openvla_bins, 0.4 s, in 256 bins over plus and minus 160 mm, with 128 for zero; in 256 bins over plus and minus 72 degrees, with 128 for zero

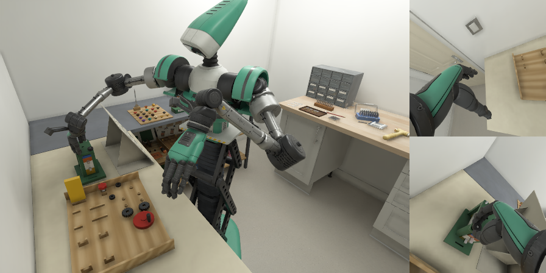R -604 70 1103, -1 87 49, -64 -38 67, 15, tips 11 31 123, 24 58 124, 6 65 126, -10 43 56, -22 42 51. L -63 111 621, -1 87 48, 55 -40 73, 96, tips 15 12 123, 21 -106 124, 4 -106 125, -13 -107 122, -28 -104 102. Base. Camera 1631, 2 -88 -48

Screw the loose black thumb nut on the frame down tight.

129 128 128 128 130 129 0 130 128 128 128 128 128 127 127 127 128 128 128 128 128 128 128 128 128 128 128 128 255 128 128 128 128 128 128 128 128 128 128 128 128 128 128 128 128 128 128
